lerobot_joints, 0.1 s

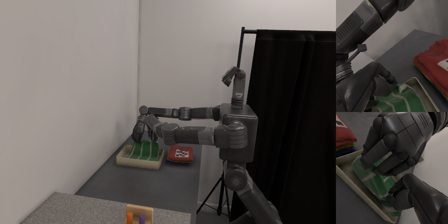R joints 74 30 -62 42 100 -83 -97, 613 -254 112, 20 -3 -98, -16 98 -6, 0, tips 16 35 125, 21 51 126, 3 49 126, -13 47 122, -28 49 110. L joints 81 -13 -86 46 106 -48 -41, 492 -256 143, 1 -17 -99, -3 99 -17, 0, tips 13 -40 124, 22 -49 125, 6 -52 126, -13 -47 122, -28 -49 109. Torso joints 315. Base. Camera 178 1270 760, 15 -96 -26, -98 -17 6
{"right_j1.pos": 74.4, "right_j2.pos": 29.7, "right_j3.pos": -62.3, "right_j4.pos": 41.6, "right_j5.pos": 99.9, "right_j6.pos": -82.7, "right_j7.pos": -97.2, "right_grip.pos": 0, "right_thumb_x.pos": 15.6, "right_thumb_y.pos": 35.4, "right_thumb_z.pos": 124.8, "right_index_x.pos": 20.5, "right_index_y.pos": 51.3, "right_index_z.pos": 125.8, "right_middle_x.pos": 2.8, "right_middle_y.pos": 48.5, "right_middle_z.pos": 125.9, "right_ring_x.pos": -12.5, "right_ring_y.pos": 46.6, "right_ring_z.pos": 121.8, "right_little_x.pos": -27.9, "right_little_y.pos": 48.7, "right_little_z.pos": 109.5, "left_j1.pos": 80.5, "left_j2.pos": -12.9, "left_j3.pos": -85.6, "left_j4.pos": 46.2, "left_j5.pos": 105.9, "left_j6.pos": -48.1, "left_j7.pos": -40.7, "left_grip.pos": 0, "left_thumb_x.pos": 13.2, "left_thumb_y.pos": -40.1, "left_thumb_z.pos": 124.5, "left_index_x.pos": 22.2, "left_index_y.pos": -49.4, "left_index_z.pos": 125.4, "left_middle_x.pos": 6.3, "left_middle_y.pos": -51.6, "left_middle_z.pos": 126.0, "left_ring_x.pos": -12.5, "left_ring_y.pos": -47.0, "left_ring_z.pos": 121.9, "left_little_x.pos": -28.0, "left_little_y.pos": -49.3, "left_little_z.pos": 109.3, "t1.pos": 314.8, "forward.pos": 0.0, "left.pos": 0.0, "turn_left.pos": 0.0}

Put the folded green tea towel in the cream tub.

{"right_j1.pos": 73.9, "right_j2.pos": 29.4, "right_j3.pos": -62.3, "right_j4.pos": 41.4, "right_j5.pos": 99.7, "right_j6.pos": -82.1, "right_j7.pos": -97.2, "right_grip.pos": 0, "right_thumb_x.pos": 19.6, "right_thumb_y.pos": 73.4, "right_thumb_z.pos": 105.1, "right_index_x.pos": 19.1, "right_index_y.pos": 29.9, "right_index_z.pos": 115.6, "right_middle_x.pos": 4.8, "right_middle_y.pos": 37.7, "right_middle_z.pos": 119.6, "right_ring_x.pos": -12.5, "right_ring_y.pos": 46.5, "right_ring_z.pos": 121.7, "right_little_x.pos": -27.8, "right_little_y.pos": 48.6, "right_little_z.pos": 109.5, "left_j1.pos": 80.2, "left_j2.pos": -12.0, "left_j3.pos": -85.9, "left_j4.pos": 47.0, "left_j5.pos": 105.6, "left_j6.pos": -48.3, "left_j7.pos": -40.7, "left_grip.pos": 0, "left_thumb_x.pos": 20.0, "left_thumb_y.pos": -77.0, "left_thumb_z.pos": 104.5, "left_index_x.pos": 18.1, "left_index_y.pos": -27.3, "left_index_z.pos": 113.8, "left_middle_x.pos": 5.3, "left_middle_y.pos": -40.6, "left_middle_z.pos": 120.1, "left_ring_x.pos": -12.5, "left_ring_y.pos": -46.9, "left_ring_z.pos": 121.9, "left_little_x.pos": -27.8, "left_little_y.pos": -50.0, "left_little_z.pos": 109.3, "t1.pos": 314.8, "forward.pos": 0.0, "left.pos": 0.0, "turn_left.pos": 0.0}
